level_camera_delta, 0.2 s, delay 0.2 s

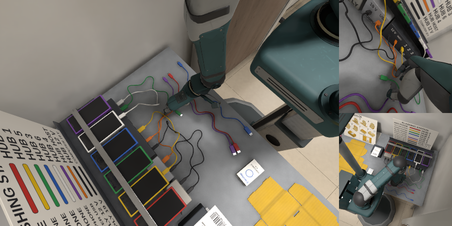R -8 693 251, -9 98 16, -92 -2 -40, 11, tips 17 29 107, 18 65 108, 6 43 74. Base. Camera 719, -5 95 31, 100 5 0

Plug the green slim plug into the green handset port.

R501512491521467512499t500500500i500500500m500500500 B500500500
